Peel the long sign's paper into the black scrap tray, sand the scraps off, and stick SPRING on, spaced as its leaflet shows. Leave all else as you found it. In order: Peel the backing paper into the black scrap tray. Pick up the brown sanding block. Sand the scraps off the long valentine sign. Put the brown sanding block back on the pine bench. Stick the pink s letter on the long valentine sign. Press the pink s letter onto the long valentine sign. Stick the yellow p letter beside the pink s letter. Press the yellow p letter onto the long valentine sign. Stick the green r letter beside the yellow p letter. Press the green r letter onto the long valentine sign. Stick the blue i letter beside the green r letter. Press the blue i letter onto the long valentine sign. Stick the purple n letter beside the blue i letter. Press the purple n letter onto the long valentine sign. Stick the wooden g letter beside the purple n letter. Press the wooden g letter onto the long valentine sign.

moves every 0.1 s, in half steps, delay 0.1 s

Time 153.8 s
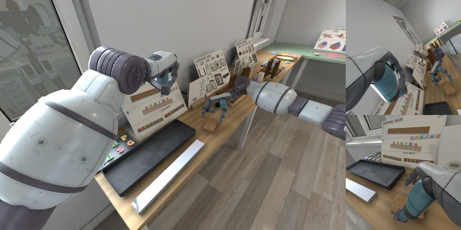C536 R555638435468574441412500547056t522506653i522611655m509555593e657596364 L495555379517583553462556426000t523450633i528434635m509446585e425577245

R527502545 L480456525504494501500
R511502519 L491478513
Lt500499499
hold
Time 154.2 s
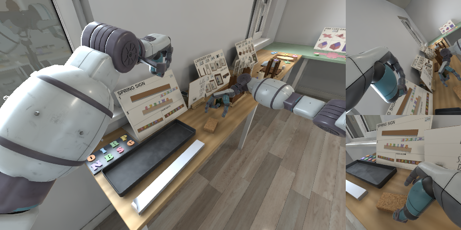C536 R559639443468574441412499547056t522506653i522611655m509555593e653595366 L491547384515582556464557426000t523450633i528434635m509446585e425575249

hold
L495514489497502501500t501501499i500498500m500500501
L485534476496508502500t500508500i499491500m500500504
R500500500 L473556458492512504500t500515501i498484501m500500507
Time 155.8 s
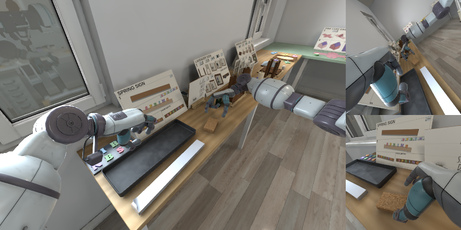C536 R559639443468574441412499547056t522506653i522611655m509555593e654595366 L469599344520594528431534436013t524466633i526418635m509446593e421577204

L462586435486520507500
L463588437487518505500
L465588440487518505500
L471584447489514505500
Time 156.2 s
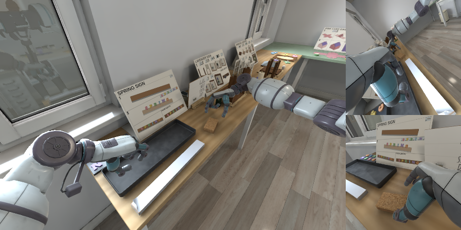C536 R559639443468575441412499547056t522506653i522611655m509555593e654595366 L462617331519597517422526443013t524465633i526418635m509446593e422577197

L477576455492510504500
L483568464495506504500e505504482
L487566472e506504485
L493560478
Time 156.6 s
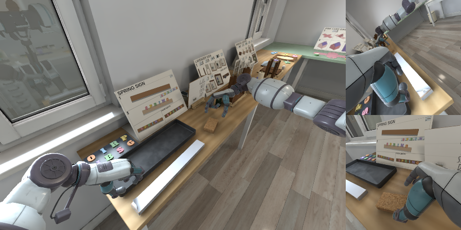C536 R559639443469575441412499547056t522506653i522611655m509555593e654595366 L457632322517598512418521447013t524465633i526418635m509446593e423578193

L495552482
L495532489
hold
hold
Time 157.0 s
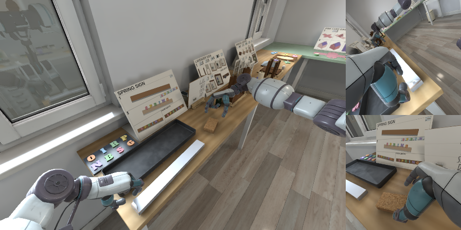C536 R559639443469575441412499547056t522506653i522611655m509555593e654595366 L456641319517598512418521447013t524465633i526418635m509446593e425580191

L500500500
hold
L506506499
L512516501
L517526500
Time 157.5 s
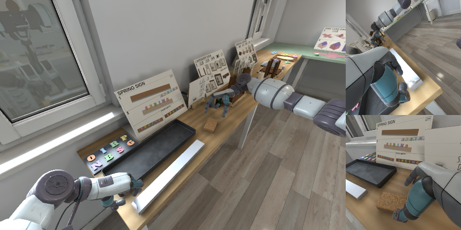C536 R559639443469574441412499547056t522506653i522611655m509555593e654595366 L457642319517598512418521447013t524465633i526418635m509446593e425581191

L517532500
L514534500
L508530503500502500500
L502524501
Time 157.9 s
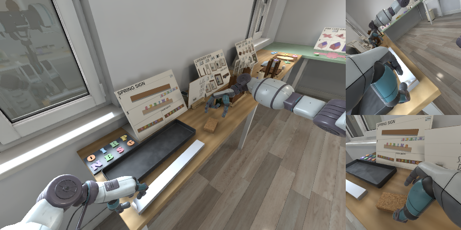C536 R559639443469575441412499547056t522506653i522611655m509555593e654595366 L460649319517598512418521447013t524465633i526418635m509446593e427584192

L500518500
L501512498
hold
hold
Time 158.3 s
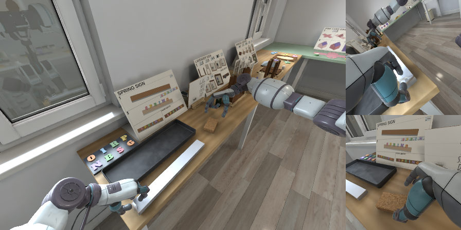C536 R559639443469575441412499547056t522506653i522611655m509555593e654595366 L460652319518598511417521448013t524465633i526418635m509446593e427585192

Lt500499500i500502500
Lt500496500i501505500
hold
Lt500496500i501505500
Li500505500
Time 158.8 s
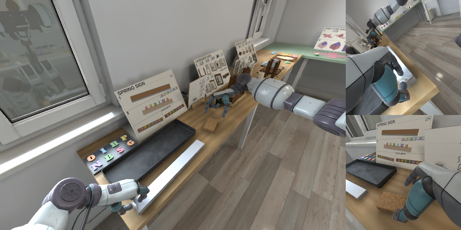C536 R559639443469574441412499547056t522506653i522611655m509555593e654595366 L460652319517598511417521448008t524462633i527423635m509446593e427585192

Li500505500
Lt500498500i500505500
Lt500497500i501505500
Lt500496500i501505500
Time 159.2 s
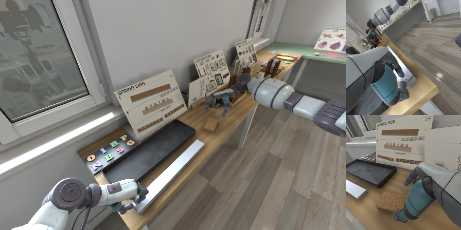C536 R559639443469574441412499547056t522506653i522611655m509555593e654595366 L460652319517598511417521448003t524460633i527429636m509446593e427585192

Lt500495500i501505500
Lt500495500i500504500
Lt500496500i500503500
Lt500496500i501505499
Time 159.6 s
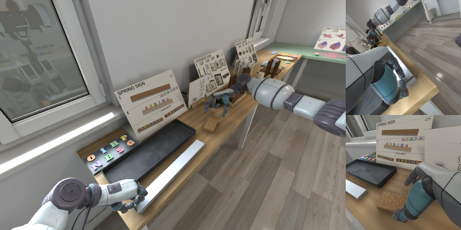C536 R559639443469574441412499547056t522506653i522611655m509555593e654595366 L460652319517598511417521448000t524455634i528434636m509446593e427585192

Lt500495500
hold
Lt500496497i500504497m500500499
Lt501491495i501509494m500500496
Lt502487492i503513491
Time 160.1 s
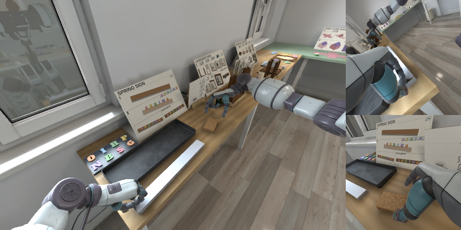C536 R559639443469574441412499547056t522506653i522611655m509555593e654595366 L460652319517598511417521448000t524453634i528435636m509446592e427585192

Lt502486493i503513492m500500496
Lm500500496
Lm500500496
Lm500500496
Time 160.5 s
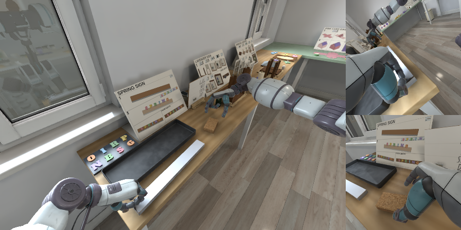C536 R559639443469574441412499547056t522506653i522611655m509555593e654595366 L460652319517598511417521448000t524452633i528435635m509446586e427585192

Lm500500496
Lm500500496
Lm500500496
Lm500500497
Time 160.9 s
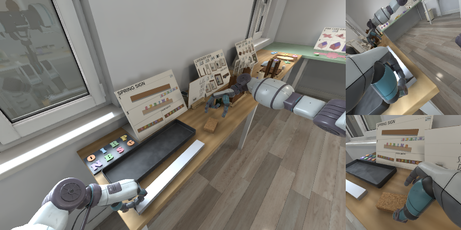C536 R559639443469574441412499547056t522506653i522611655m509555593e654595366 L460652319517598511417521448000t524452634i528435635m509445581e427585192

Lm500499497
hold
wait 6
L502496504
L506492506
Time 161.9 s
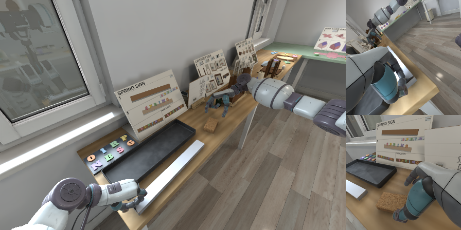C536 R559639443469574441412499547056t522506653i522611655m509555593e654595366 L460652319517598511417521448000t524452634i528435635m509444578e427585192

L507490507
L507488507
L508486510500498500500
L509484511501498498500
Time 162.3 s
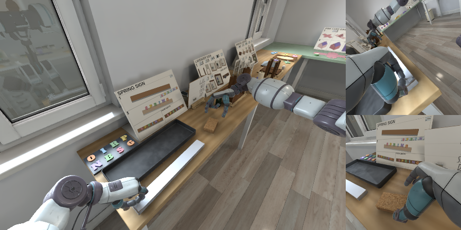C536 R559639443469574441412499547056t522506653i522611655m509555593e654595366 L461650320517598511418521447000t524452634i528435635m509444578e427585193

L511482512502496497500
L514476515503492495500e497494498
L516474516504490493500
L516472516507490493500
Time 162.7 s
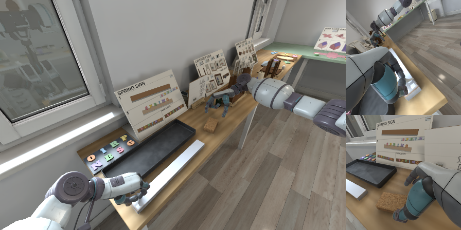C536 R559639443469574441412499547056t522506653i522611655m509555593e654595366 L464645323519597514420523444000t524452634i528435635m509444578e427584193

L517474514507490493500
L516472516504490493500
L517472514504490493500
L516472516507490493500
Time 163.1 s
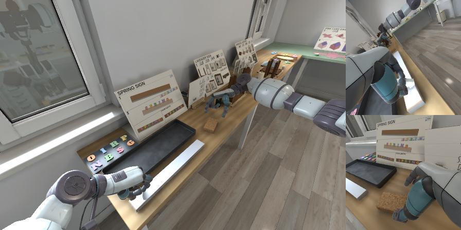C536 R559639443468574441412499547056t522506653i522611655m509555593e654595366 L467639326523596518426529440000t524452634i528435635m509444578e427585192

L517474514507490493500
L517474514506490492500
L513476513506490494500
L512480511505492496500
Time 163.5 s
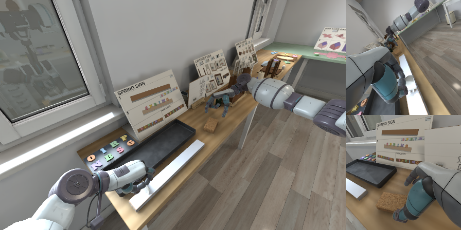C536 R559639443468574441412499547056t522506653i522611655m509555593e654595366 L471634329526594524432535436000t524452634i528435635m509444578e427585191

L507488507
L503496502501498498500
hold
hold
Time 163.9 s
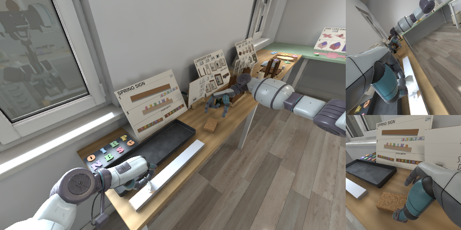C536 R559639443468574441412499547056t522506653i522611655m509555593e654595366 L472632331526593526434537435000t524452634i528435635m509444578e428585190

L506490506499500497500
L515478513499498494500
L524466518496496492500
L527462521497496491500e493494522
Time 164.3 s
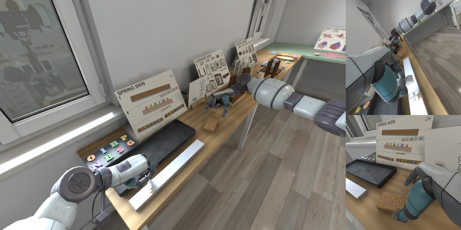C536 R559639443469575441412499547056t522506653i522611655m509555593e654595366 L474629332529592526436539434000t524452634i528435635m509444578e427585192

L526460522497496491500
L526462522497496491500
L527462521497496491500
L527460521497496491500
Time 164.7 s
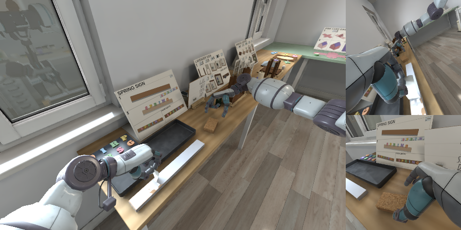C536 R559639443469574441412499547056t522506653i522611655m509555593e654595366 L480621337534591524440540431000t524452634i528435635m509444578e426585197

L526458522498496492500
L528458523498496492500
L526456525498494492500
L527452528498494492500
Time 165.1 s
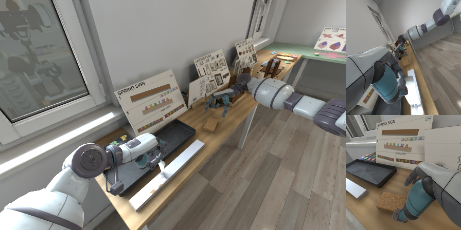C536 R559639443469575441412499547056t522506653i522611655m509555593e654595366 L486612341538589523445543428000t524452634i528435635m509444578e425585203

L528448531501494491500
L529444532503494492500
L528444533503494495500e493492536
L530442535503494495500e492488540
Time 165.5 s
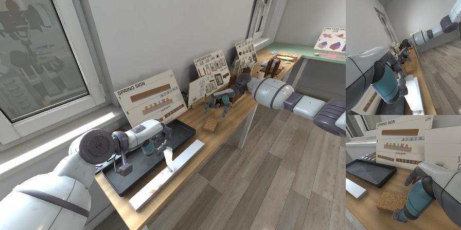C536 R559639443469575441412499547056t522506653i522611655m509555593e654595366 L491602347542587525450545426000t524452634i528435635m509444578e425584210

L530442535503494495500
L528442533503494495500
L528444533503494495500
L528444533503494495500
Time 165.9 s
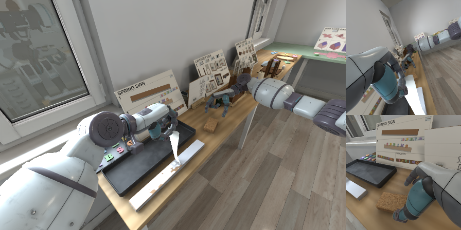C536 R559639443469574441412499547056t522506653i522611655m509555593e654595366 L497590355544585528455548425000t524452634i528435635m509444578e424583218

L525442534503492495500
L521440533503492495500
L515438534502492497500
L511436534504494498500
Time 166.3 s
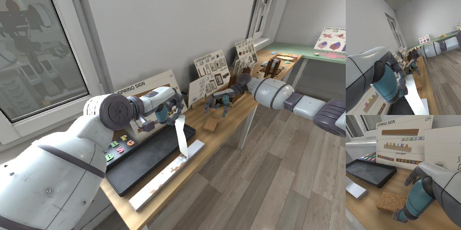C536 R559639443469574441412499547056t522506653i522611655m509555593e654595366 L502578362545583532460551424000t524452634i528435635m509444578e424581228

L505434535506492499500
L498432535506492499500
L492430533506492499500e493470539
L488430533506492502500
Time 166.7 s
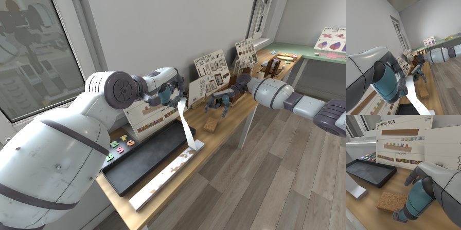C536 R559639443469574441412499547056t522506653i522611655m509555593e654595366 L503564369544582536464553423000t524452634i528435635m509444578e423577236

L485432533506492502500
L483432532506492502500
L487440527504492501500
L489452524504492501500
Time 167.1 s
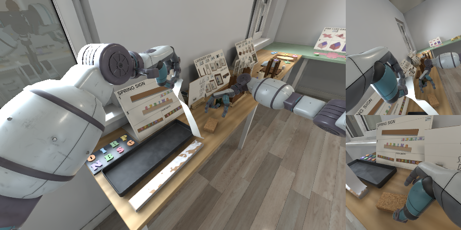C536 R559639443469574441412499547056t522506653i522611655m509555593e654595366 L500550376541581542468556423000t524452634i528435635m509444578e422571244

L493472514
hold
hold
hold
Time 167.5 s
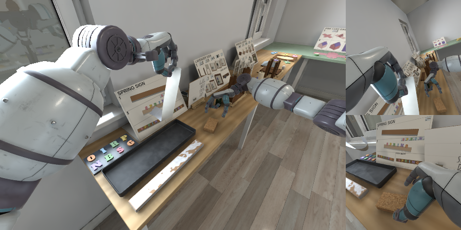C536 R559639443469574441412499547056t522506653i522611655m509555593e654595366 L499545379540581544470556423000t524452634i528435635m509444578e422570245

hold
hold
hold
hold
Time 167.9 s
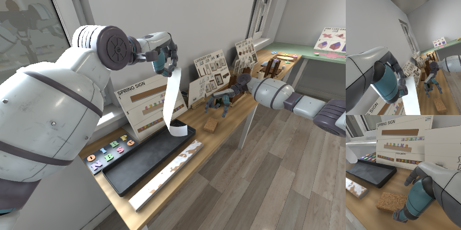C536 R559639443469574441412499547056t522506653i522611655m509555593e654595366 L499545379540580544470557423000t524452634i528435635m509444578e422570245

hold
hold
hold
hold
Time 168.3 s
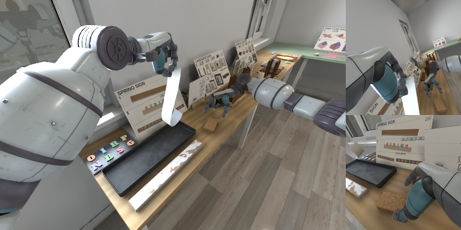C536 R559639443469574441412499547056t522506653i522611655m509555593e654595366 L499545379540580544470557423000t524452634i528435635m509444578e422570245

hold
hold
hold
hold
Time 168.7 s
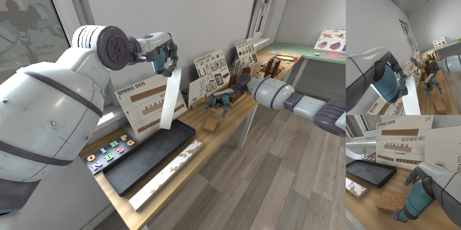C536 R559639443469574441412499547056t522506653i522611655m509555593e654595366 L499545379540580544470557423000t524452634i528435635m509444578e422570245

hold
hold
hold
hold
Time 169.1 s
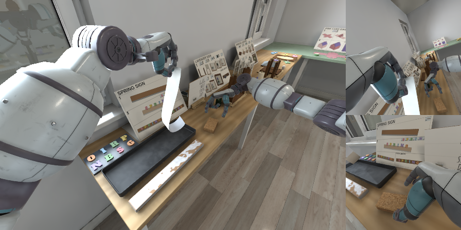C536 R559639443469574441412499547056t522506653i522611655m509555593e654595366 L499545379540580544470557423000t524452634i528435635m509444578e422570245

hold
hold
hold
hold
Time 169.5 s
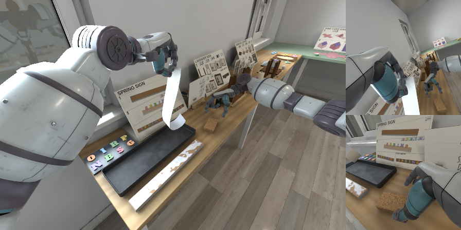C536 R559639443469574441412499547056t522506653i522611655m509555593e654595366 L499545379540580544470557423000t524452634i528435635m509444578e422570245

hold
hold
hold
hold
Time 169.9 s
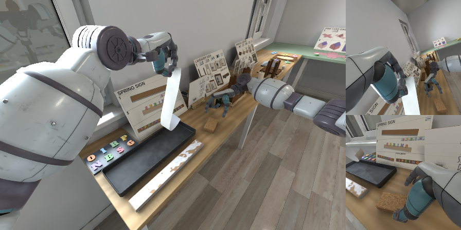C536 R559639443469574441412499547056t522506653i522611655m509555593e654595366 L499545379540580544470557423000t524452634i528435635m509444578e422570245

hold
hold
hold
hold
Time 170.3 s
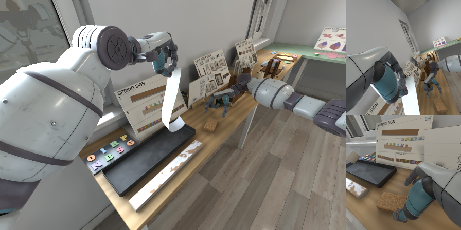C536 R559639443469574441412499547056t522506653i522611655m509555593e654595366 L499545379540580544470557423000t524452634i528435635m509444578e422570245

hold
hold
hold
hold
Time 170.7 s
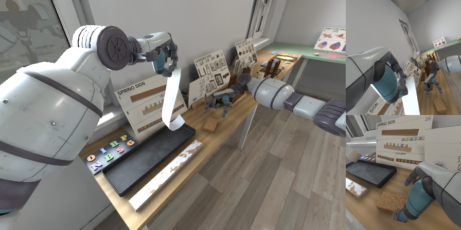C536 R559639443469574441412499547056t522506653i522611655m509555593e654595366 L499545379540580544470557423000t524452634i528435635m509444578e422570245

hold
hold
hold
hold
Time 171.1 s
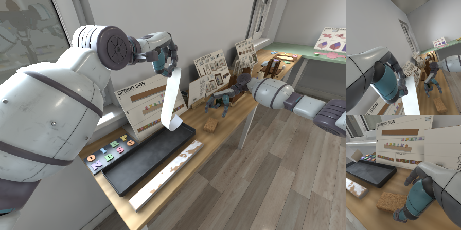C536 R559639443469574441412499547056t522506653i522611655m509555593e654595366 L499545379540580544470557423000t524452634i528435635m509444578e422570245

hold
hold
hold
hold
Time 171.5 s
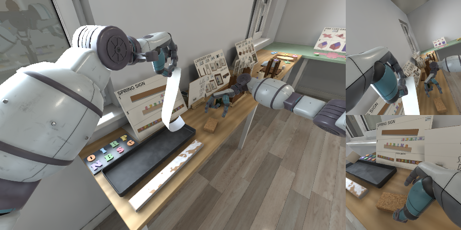C536 R559639443469574441412499547056t522506653i522611655m509555593e654595366 L499545379540580544470557423000t524452634i528435635m509444578e422570245

hold
hold
hold
hold
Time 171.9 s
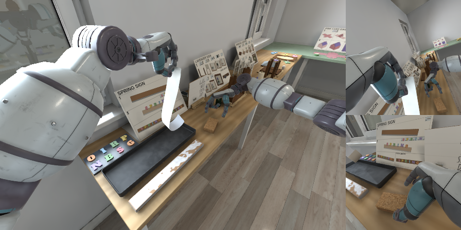C536 R559639443469574441412499547056t522506653i522611655m509555593e654595366 L499545379540580544470557423000t524452634i528435635m509444578e422570245

hold
hold
hold
hold
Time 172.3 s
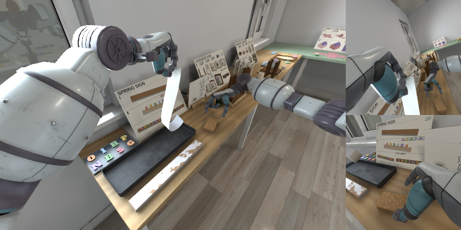C536 R559639443469574441412499547056t522506653i522611655m509555593e654595366 L499545379540580544470557423000t524452634i528435635m509444578e422570245

hold
hold
hold
hold
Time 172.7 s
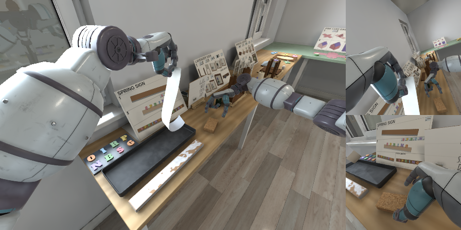C536 R559639443469574441412499547056t522506653i522611655m509555593e654595366 L499545379540580544470557423000t524452634i528435635m509444578e422570245

R491500484t500497500i500502500 L491516510498500499500
R484502467e519506486 L478532522497500498500
R474510449e525512478 L466550533495500497500
R470514444499498502500t500499500e524516475 L459556540494500494500
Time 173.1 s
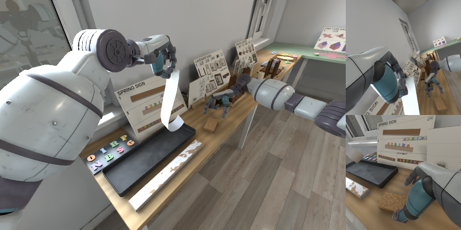C536 R557639439469575441412500547059t522504653i522612655m509555593e657596364 L496549381541581543471556422000t524452634i528435635m509444578e423572246

R475526454e512520479 L455564542494500494500
R488532475499500502500e503518485 L453566541494500494500
R494534491 L454566532495500497500
R498538496 L454572522495500497500
